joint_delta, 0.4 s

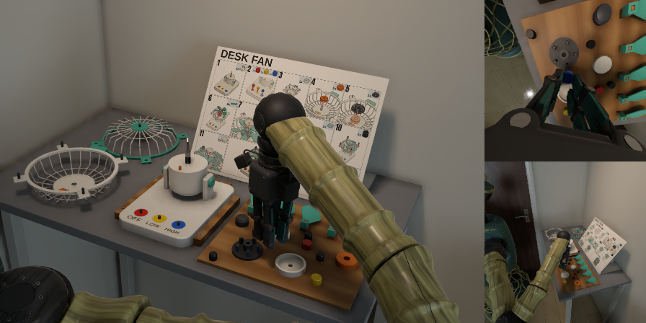R joints 101 87 99 129 -76 -105 172, 488 -444 895, -1 0 -100, 79 -62 -1, 19. Torso joints 429. Camera -397 -620 1543, 84 22 -49, 28 -96 4

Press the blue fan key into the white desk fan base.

R433401578527518506494491
